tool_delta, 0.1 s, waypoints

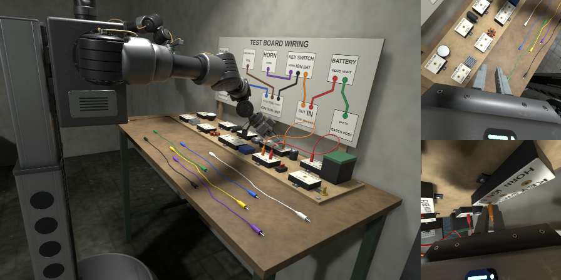R 316 355 1038, 77 61 -17, 22 1 98, 11. L -149 142 1356, 44 85 -30, -57 0 -82, 21. Base. Camera 415, 2 33 94, 100 -6 0

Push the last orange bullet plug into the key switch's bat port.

R511500509500501500489 L500499501500500501500 B500500500
